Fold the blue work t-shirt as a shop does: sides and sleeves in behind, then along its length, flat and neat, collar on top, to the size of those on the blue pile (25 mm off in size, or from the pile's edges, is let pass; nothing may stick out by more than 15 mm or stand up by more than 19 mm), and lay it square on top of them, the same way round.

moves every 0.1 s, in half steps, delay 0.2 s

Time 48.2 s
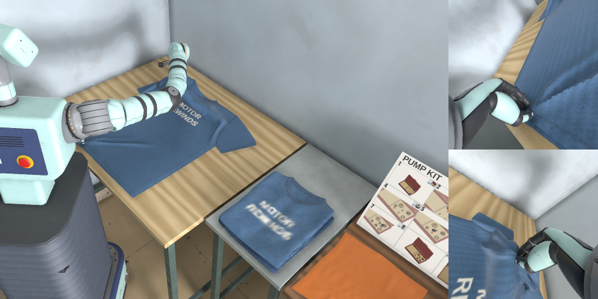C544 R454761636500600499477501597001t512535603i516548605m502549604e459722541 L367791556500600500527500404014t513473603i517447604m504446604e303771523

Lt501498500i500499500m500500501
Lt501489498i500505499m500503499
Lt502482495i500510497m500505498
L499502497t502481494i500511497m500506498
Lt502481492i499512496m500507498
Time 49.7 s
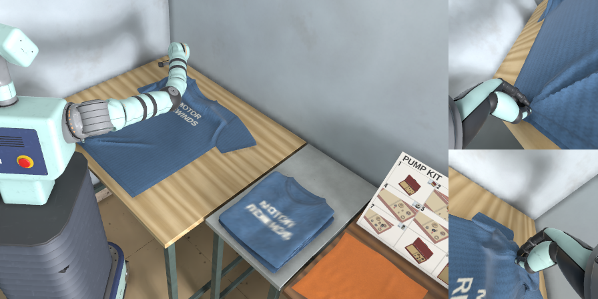C544 R454761636500600499477501597001t512535603i516548605m502549604e459722541 L367791556500600500527500404000t513464602i517451604m503452604e303771523

Lt505475486
Li502519491m500509496
hold
Lt503474485
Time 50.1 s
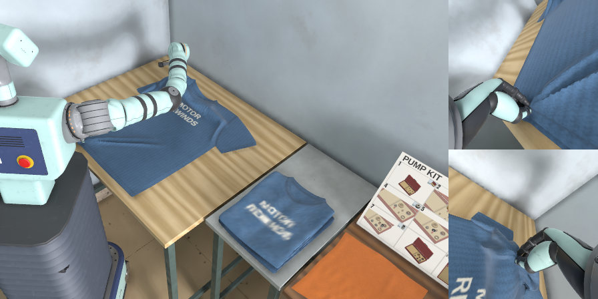C544 R454761636500600499477501597001t512535603i516548605m502549604e459722541 L367791556500600500527500404000t514464602i518452604m504453604e303771523

hold
hold
hold
R499494497 L496500498
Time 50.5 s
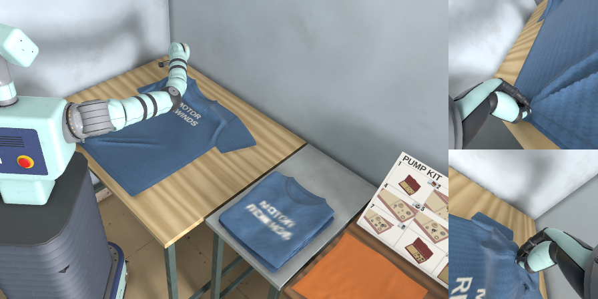C544 R454761636500600499477501597001t512535603i516548605m502549604e459722541 L367791556500600500527500404000t513464602i516452604m503454604e303771523

R500492496 L498498499
R502490492503502499500 L497492501502500501500
R505488489 L499486502504500502500e503494508
R509484487503504499500 L499480502504502500500e505492513
R512482484504504500500 L498474504504502500500e505494507
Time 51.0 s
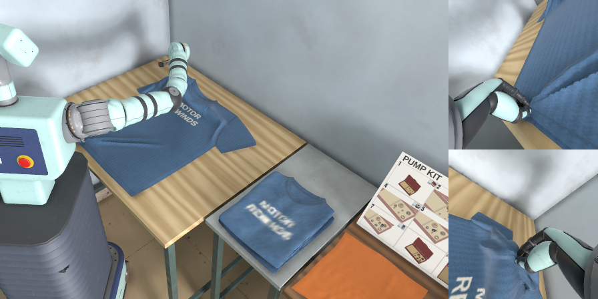C544 R455760635501600500477500597001t512535603i516548605m502549604e461722540 L367790556500600501527501404000t513464602i516452604m503454603e304771523

R513478482504504500500 L499470506505502503500e513498495
R515474478504506500500 L501466507505502503500e519502489
R517474475505506498500 L501462507506504501500e520502487
R519472476507506499500 L502458510508504502500e521500490
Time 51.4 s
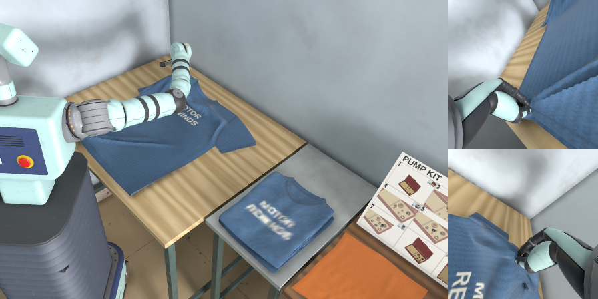C544 R458757633501600503480497598001t512535603i516548605m502549604e464721536 L367785558499600504525504403000t513464602i516452604m503454603e305771523

R522468473507508499500 L504454511510504503500e522496495
R526466470507508499500 L503454513510504503500e522494500
R527462469507508499500 L504450515511506501500e518488509
R528462467509508500500 L505448516511508501500
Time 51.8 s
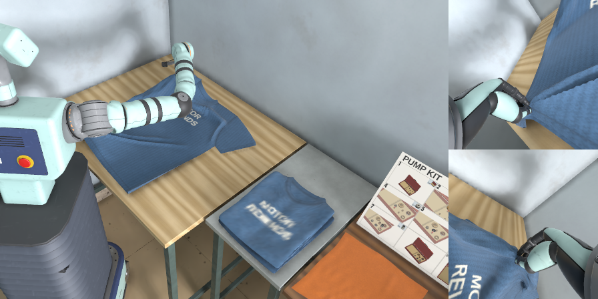C544 R463752628502600508485493599001t512535603i516548605m502549605e470719529 L368776560498600509522510403000t513464602i516452604m503454603e310771520

R530460466509510500500 L506444519510510498500
R531458464510510498500 L508442520510512498500
R532456462510510498500 L507440521510512498500
R535456461510512498500 L507438521510514498500
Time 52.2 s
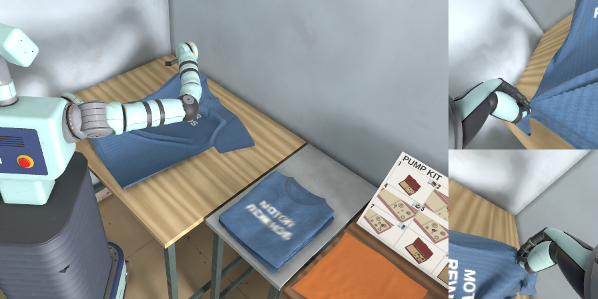C544 R471743620504599515493485599001t512535603i516548605m502549605e478713517 L370763566499598518515518403000t513464602i516451605m503454603e314767524

R536454460510512498500 L508438524513514497500e499464555
R536452458510512498500 L509436527513514497500i501520491e494456566
R538452459512512499500 L508434529511514496500e492448570
R539452457512512499500 L511434528511514496500e486438573
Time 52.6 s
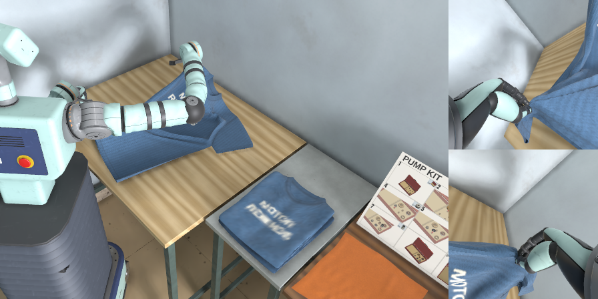C544 R479733612507597523502477597001t511535603i516548605m502549605e482704505 L372750572502597526505526403000t514463602i516451605m503454603e315760535

R540450455512512499500 L510432529513514497500t503475486i501521490m501508497e477422582
R537450456511512496500e498444450 L510432529513514497500e471412582
R534450459511512496500e503500457 L511434532512514499500i501523489e468404574
R535452455510512498500 L513434533510516498500t503482489i498525488m500503499e463390571
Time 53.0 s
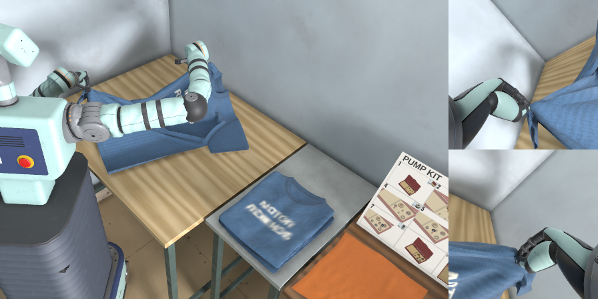C544 R489723603511594532510467594001t511536603i516548605m502549605e483691492 L376736579507594534495534406000t514456600i517450606m504460601e311744552

R541452453512514499500 L514436536511516496500e456382563
R543454454513514497500 L512434535511516496500t503487493e464400542
R540454455511514496500 L512434535511516496500e477428524
R537454456510514498500 L512438535511514496500t503487492e489456513
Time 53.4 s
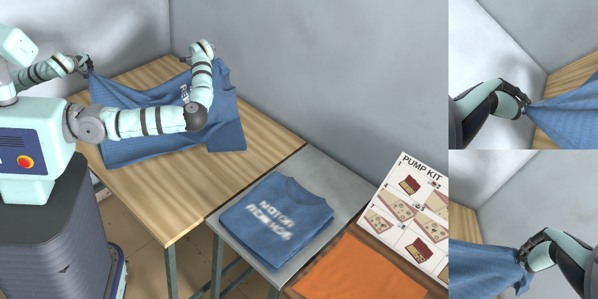C544 R497712595515591539518459589000t511536603i516548605m502549605e485701484 L379722587511591541485542410000t514451597i520449606m504461601e303721564

R536456458510512498500 L511442537511514496500e492466507
R536458460510512498500 L514444536511514496500
R535460461510512498500 L512446535511514496500
R532458462510512498500 L512448535511514496500m500503499
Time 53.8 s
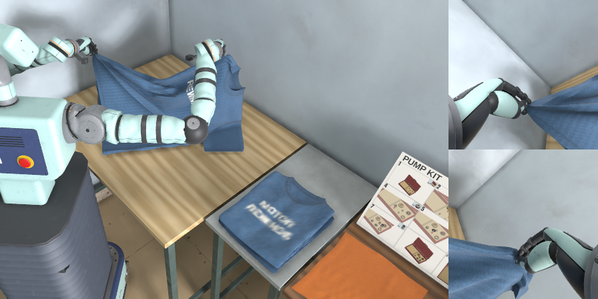C544 R505703587519588544525452584000t511536602i516548605m502549605e485705480 L382710595517588545478548415000t514450597i520448607m504461601e302713566

R531460464508510497500 L512452535510512498500
R528462465508510497500 L510454534510512498500
R527464469508510497500 L511456532508510497500
R523466471508510497500 L509460531508510497500
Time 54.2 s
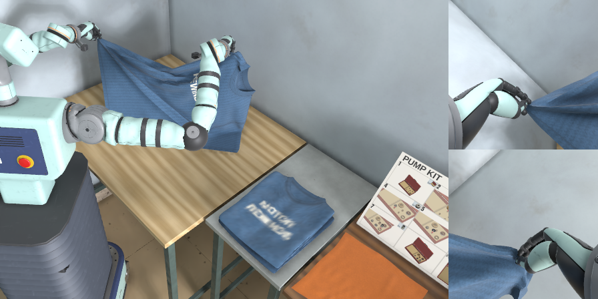C544 R513695579524584549531446578000t511536602i516548605m503549605e484709477 L386699603522584549470554421000t514450597i520448607m504462601e301705567

R522468473508508497500 L508464529508510497500
R520470474507508499500 L507468526508508497500
R518472478507508499500 L506470523508508497500
R515474478505506498500 L505474521507508499500
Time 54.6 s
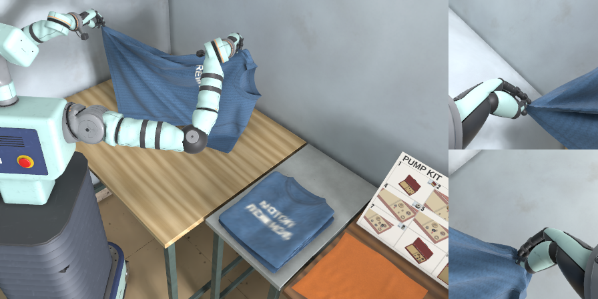C544 R520688573529580552535441572000t511536602i516548605m503549605e484710476 L389690610527581552465559427000t514450597i520448607m504462601e301700567

R512478481505504498500 L505476518505506498500
R510480485505504498500 L505478513504504497500
R509484487503504499500 L504482511503504499500
R506486487503504499500 L501486507503504499500
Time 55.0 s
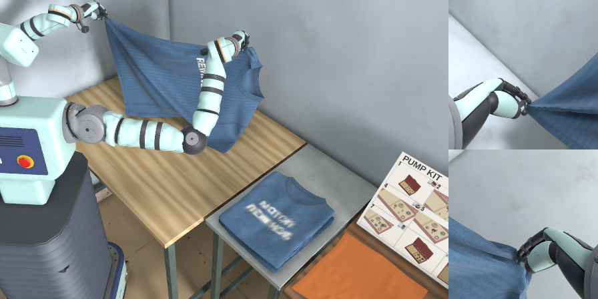C544 R524683568532578554538437567000t510536602i516548605m503549605e484711476 L392684616531578554462563432000t514450597i520448607m504462601e302696567

R502488492 L500490504503502499500
R500492496 L498492504
R500494496
hold
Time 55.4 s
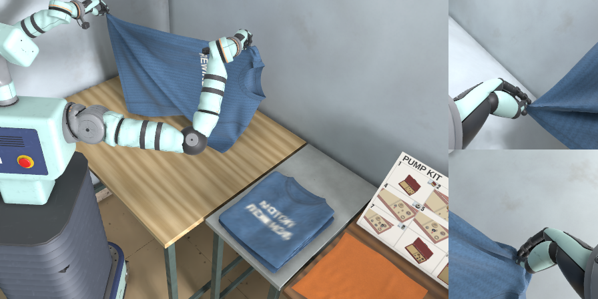C544 R526681567533577555540436566000t510536602i516548605m503549605e484711476 L393682618533577555460564434000t514450597i520448607m504462601e302695567

hold
hold
hold
hold
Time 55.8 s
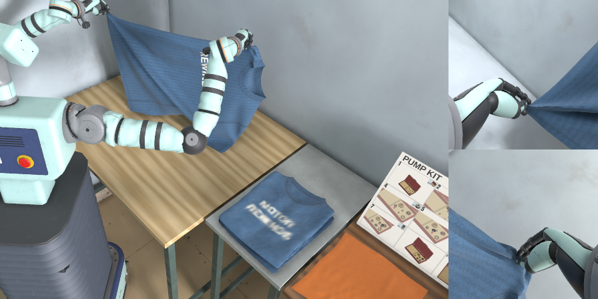C544 R526681567533577555540436566000t510536602i516548605m503549605e484711476 L393682619533577555460564434000t514450597i520448607m504462601e302695567

L495496496
hold
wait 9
R495492496 L495492496
R496480494e499488502 L496478494503500499500e509498495
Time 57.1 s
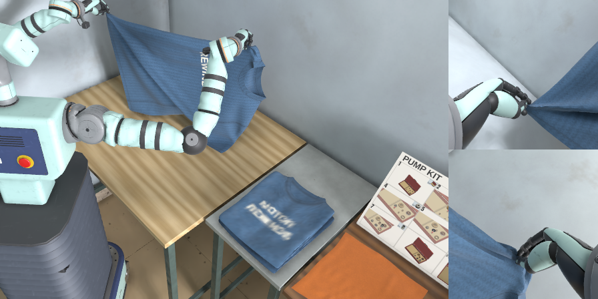C544 R526681567533577555540436566000t510536602i516548605m503549605e484711476 L393682618533577555460564434000t514450597i520448607m504462601e302695567

R496462494503500499500e501474503 L496462494e517494488
R496450494e502460501 L496450494e522484482
R496442494e501450503 L496444494e525476481
R495446496e501450503 L497448496e520472483
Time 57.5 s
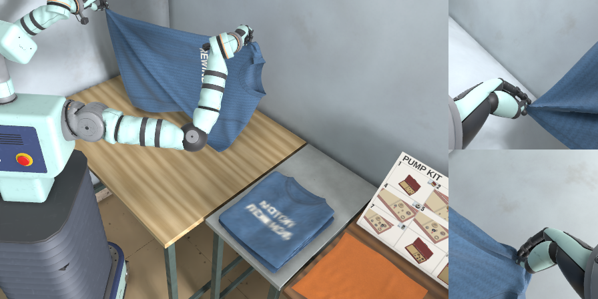C544 R526675566533576556539435565000t510536602i516548605m503549605e484708476 L393676618533576555460564435000t514450597i520448607m504462601e304694566

R496458498e500458500 L498460499e516474486
R497462501e500462500 L497466501e513476486
R497464501e500462500 L498464499e513474486
R496464498e500464500 L496464498e513476486
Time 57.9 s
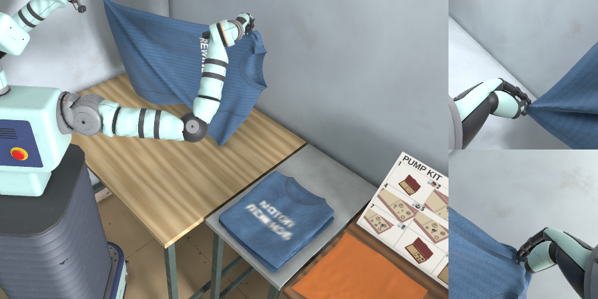C544 R526665566534576556539435565000t510536602i516548605m503549605e484697476 L393665618533576555460564435000t514450597i520448607m504462601e308688562

R497462496e499462502 L496464498e516476486
R497464496e499464502 L496468498e517480484
R496476498498500499500e499474502 L496478498500500500500e516490486
R497490501 Le516504490
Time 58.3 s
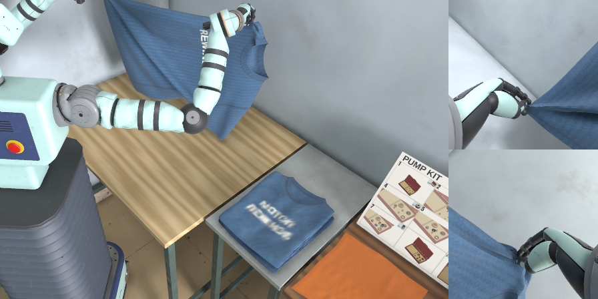C544 R526656566534576556539435565000t510536602i516548605m503549605e484687475 L393657618533576555460564435000t514450597i520448607m504462601e311681558

L497500501
hold
hold
hold
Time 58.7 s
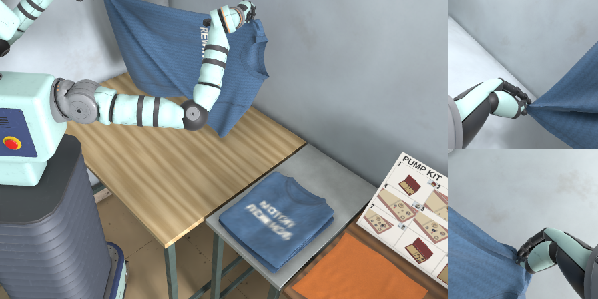C544 R526656567534577555539436566000t510536602i516548605m503549605e484686475 L393657619533577555460564434000t514450597i520448607m504462601e313682557

hold
R495494497 L494494495
R491496505 L487494498 B500500497
R486496515500498500500 L479496503500498500500 B500499493
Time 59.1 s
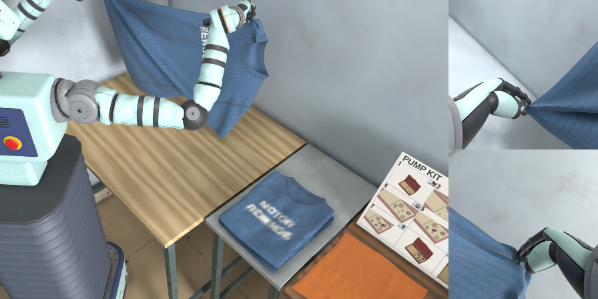C544 R526656567534576555539436566000t510536602i516548605m503549605e484686476 L392657618533577555460564434000t514450597i520448607m504462601e313682557

R479494525500494500500 L471496504498494499500 B500498489
R475494532502492501500 L466496506500494500500 B500498486
R471494537502494501500 L459496507500494500500 B500498483
R466494541500492500500 L454494507500492500500 B500498481
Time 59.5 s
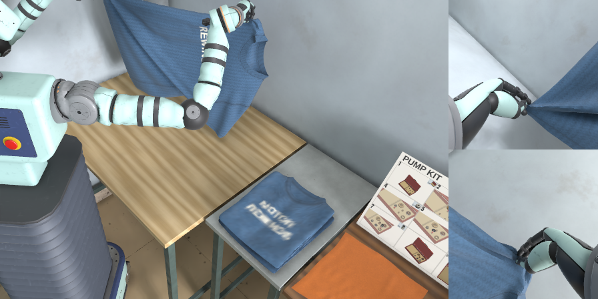C544 R526656567533577555539436566000t510536602i516548605m503549605e485683473 L392657619533577555460564434000t514450597i520448607m504462601e313684559

R465494545500492500500 L452496507500492500500 B500498480
R465494545500492500500 L449496508500492500500 B500497480
R466494541501492498500 L454496508500492500500 B500497481
R473496538503492499500 L461496507500492500500 B500498483
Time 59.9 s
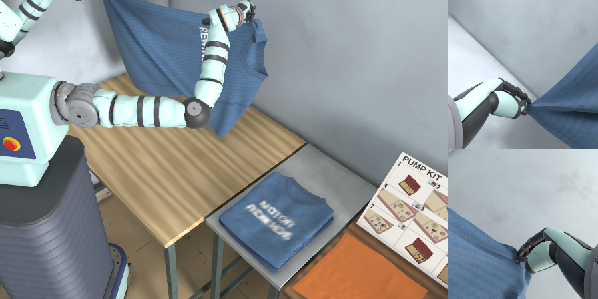C544 R526656567534577554540436566000t510536602i516548605m503549605e486679470 L392657618533577555460564434000t514450597i520448607m504462601e314686561

R476496531502492501500 L467496504500494500500 B500498485
R479494521 L472496502500496500500 B500499488
R485494513 L481496502500496500500 B500499493
R488494505500498500500 L487496500
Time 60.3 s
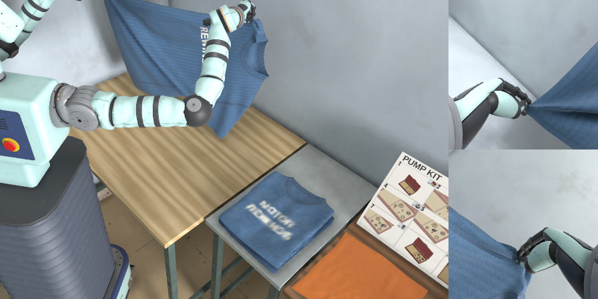C544 R526656567534577555540436566000t510536602i516548605m503549605e487673465 L393657618533577555460564434000t514450597i520448607m504462601e316688565

hold
hold
hold
hold
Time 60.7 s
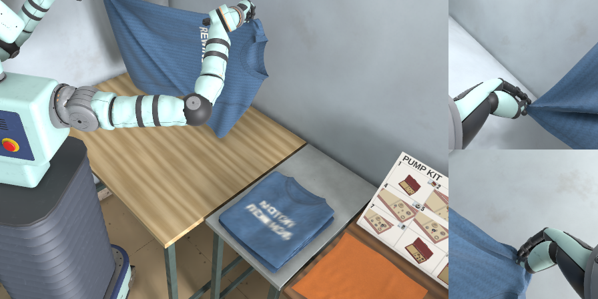C544 R526656567533577555540436566000t510536602i516548605m503549605e487672464 L392657618533577555461564434000t514450597i520448607m504462601e316689565

hold
hold
hold
hold
hold
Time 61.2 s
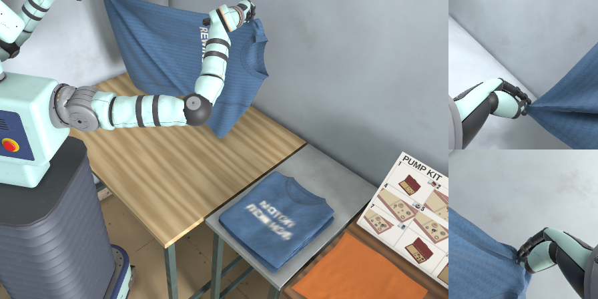C544 R526656567533577555539436566000t510536602i516548605m503549605e487672464 L392657618533577555461564434000t514450597i520448607m504462601e316688565

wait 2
B500500497
B500499489
B501498477
B501496464
B501495453
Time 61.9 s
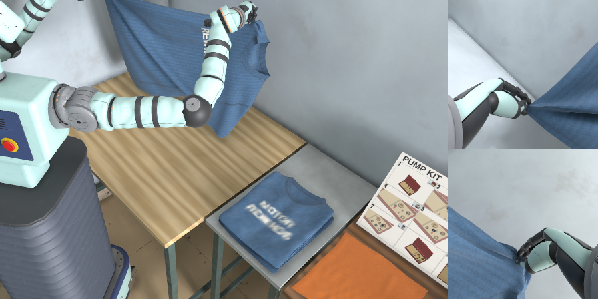C544 R528655563535577554541436565000t510536602i516548605m503549605e487672462 L396657618534577554459564435000t514450597i520448607m504462601e318688565

L500496496 B501494444
B501494436
Rm501489495 B501493430
R492494498 L492496498 B501493427
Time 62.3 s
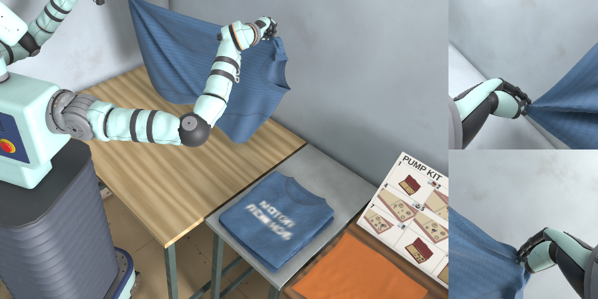C544 R543656534542577548551436558000t510536602i516548604m503549605e486672444 L421657609542577548449564442000t514450597i520448607m504462601e333688569

B501493426
B501493428
B501493433
B501494440
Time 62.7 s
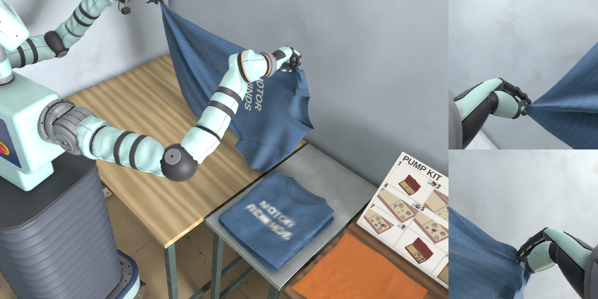C544 R555656484553577536563436543000t510536602i516548604m502549605e477672407 L456657587553577536436564457000t514450597i520448607m504462601e364689570

B501495448
B501496458
B500497470
B500499483
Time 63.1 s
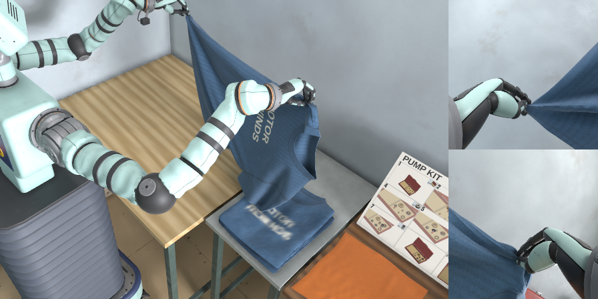C544 R557656450558577527570436532000t510536602i516548604m502549605e467672388 L475657568558577527430564468000t514450597i520448607m504462601e382689567

hold
hold
hold
hold
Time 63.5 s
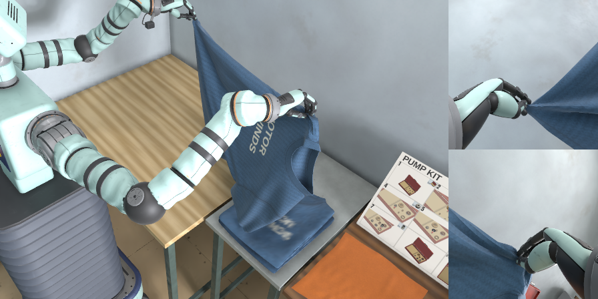C544 R556656444559577525571436530000t510536602i516548604m502549605e464672384 L478657565559577525429564470000t514450597i520448607m504462601e385689566

hold
hold
hold
hold
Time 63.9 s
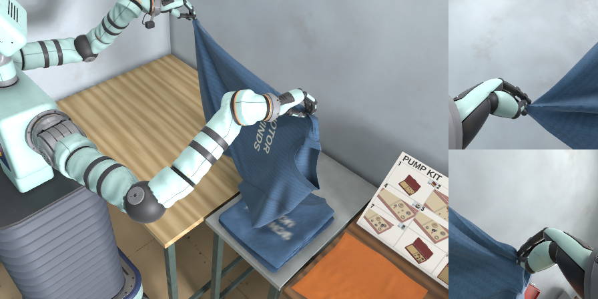C544 R556656444559577525571436530000t510536602i516548604m502549605e464672384 L478657564559577525429564470000t514450597i520448607m504462601e385689566

hold
hold
hold
hold
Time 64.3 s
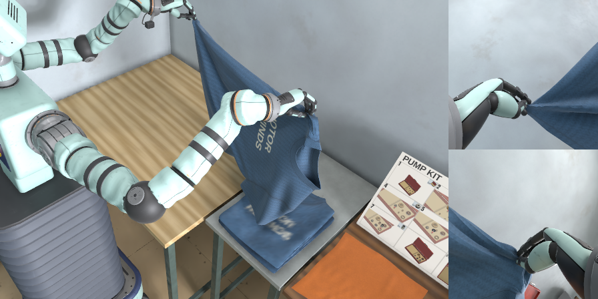C544 R556656445559577525571436530000t510536602i516548604m502549605e464672384 L478657565559577525429564470000t514450597i520448607m504462601e385689566

hold
hold
hold
hold
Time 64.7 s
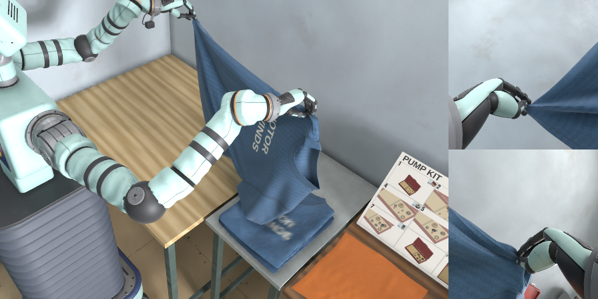C544 R556656445559577525571436530000t510536602i516548604m502549605e464672384 L478657564559577525429564470000t514450597i520448607m504462601e385689566

hold
hold
hold
hold
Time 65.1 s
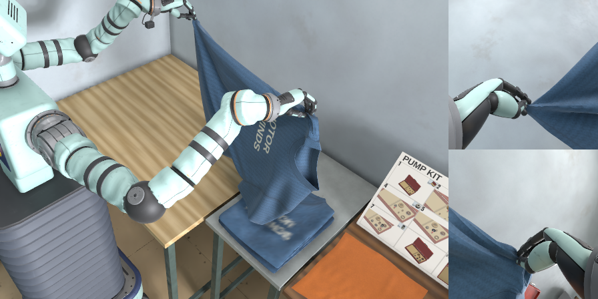C544 R556656445559577525571436530000t510536602i516548604m502549605e464672384 L478657565559577525429564470000t514450597i520448607m504462601e385689566

hold
hold
hold
hold
hold
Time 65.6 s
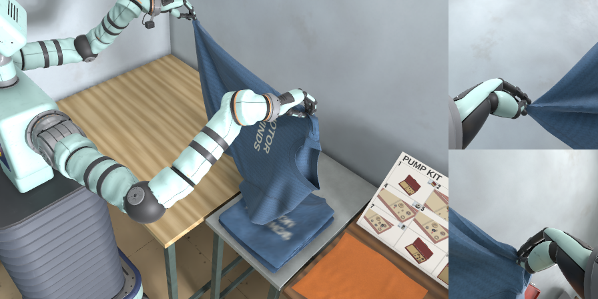C544 R556656445559577525571436530000t510536602i516548604m502549605e464672384 L478657565559577525429564470000t514450597i520448607m504462601e385689566

hold
hold
hold
hold
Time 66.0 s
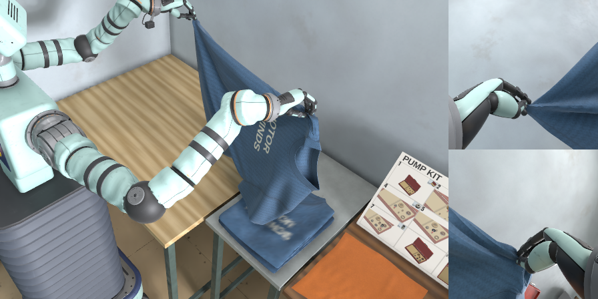C544 R556656445559577525571436530000t510536602i516548604m502549605e464672384 L478657565559577525429564470000t514450597i520448607m504462601e385689566

hold
hold
hold
hold
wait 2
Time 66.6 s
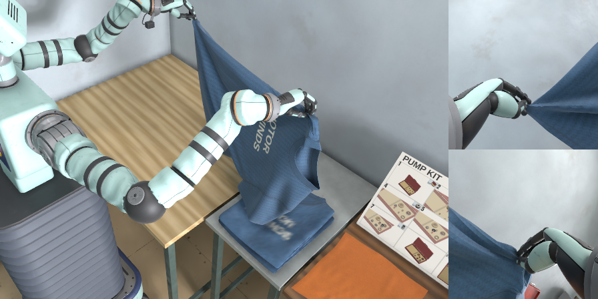C544 R556656445559577525571436530000t510536602i516548604m502549605e464672384 L478657565559577525429564470000t514450597i520448607m504462601e385689566

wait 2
R495496502 L495496502
R495496506 L494496504e496492509
R495496511 L493496510e492492512
R494494517500498500500 L490496515500498500500e494496508
R493494523501496498500 L488498521
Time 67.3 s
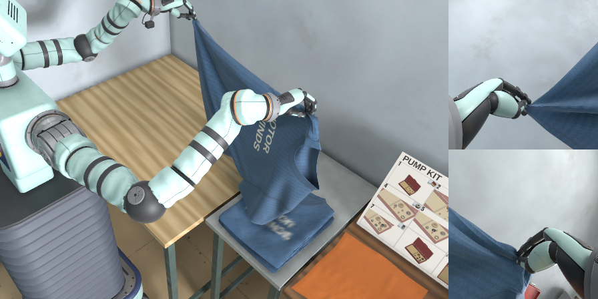C544 R556656446559577525571436530000t510536602i516548604m502549605e464671385 L478657565559577525429564470000t514450597i520448607m504462601e384688567

R493496528 L488498525501496498500
R493496532500496500500 L488496530
R492494539 L486496533501496498500
R492496543501496498500 L483496539501496498500
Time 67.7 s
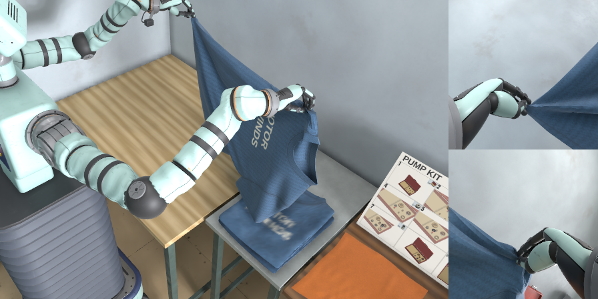C544 R556656451559576526570435531000t510536602i516548604m502549605e465667386 L477657570558577527430564468000t514450597i520448607m504462601e382688570

R492496547501494498500 L481496542501496498500
R492496552501494498500 L480496546500494500500
R491494556503494499500 L481496548500494500500
R490496562503494499500 L479496552501494498500
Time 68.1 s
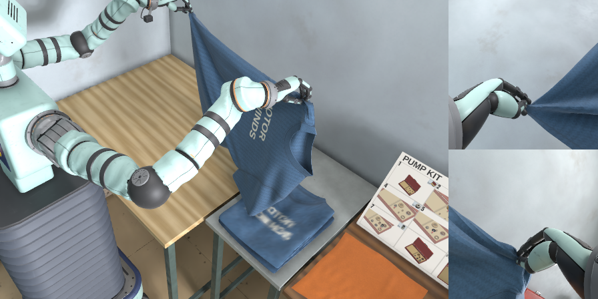C544 R555656460558576528569435533000t510536602i516548604m502549605e467665389 L474657578558576529432565467000t514450597i520448607m504462601e380689572

R492496565502494496500 L478496554501494498500
R491496567502492496500 L478496558501494498500
R490496571501492498500 L477498560501492498500
R489494573501492498500 L474496561501492498500
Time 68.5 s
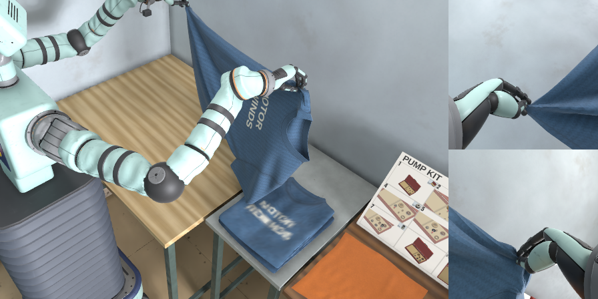C544 R554656474558575531566434535000t510536602i516548604m502549605e474671398 L470656590557575532434566464000t514450597i520448607m504462601e376689576

R491494573502492496500 L474496563501492498500
R491496573502492496500 L474496563502492496500
R490496575501492498500 L475496564502494496500
R492496576503492499500 L475496564501494498500
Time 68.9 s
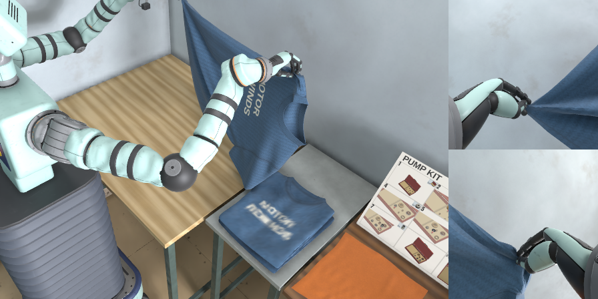C544 R553656490557574535563433539000t510536602i516548604m502549605e480675411 L466656604556575535436566461000t514450597i520448607m504462601e371689580

R492496574502494496500 L474496565501492498500
R491496573502494496500 L475496564503492499500
R489494573503492499500 L474496563503492499500
R490494571501492498500 L474496561502492496500
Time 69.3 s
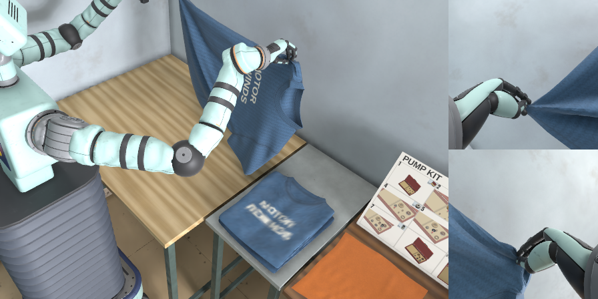C544 R552656510555573539560432542000t510536602i516548604m502549605e484678428 L461656620555573539440568458000t514450597i520449607m504462601e366687584

R491496569502494496500 L475496559502492496500
R491496567502494496500 L476496557501492498500
R491496563501494498500 L478496554501494498500
R492496561501494498500 L480496550501494498500
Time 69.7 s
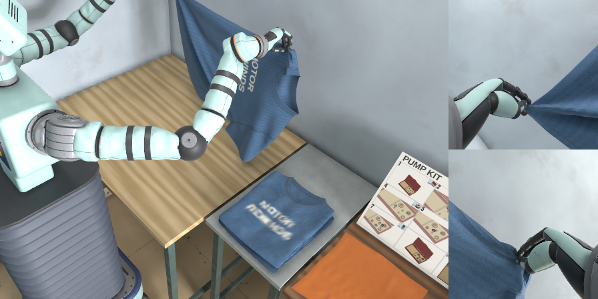C544 R551656526554573543557431545000t510536602i516548604m502549605e484678442 L456656634554572543444569455000t514450597i520449607m504462601e363684586

R492494556502494496500 L481494548501494498500
R492496552503494499500 L481496544501494498500
R492496547503494499500 L482496540501494498500
R492496543501496498500 L484494537503496499500
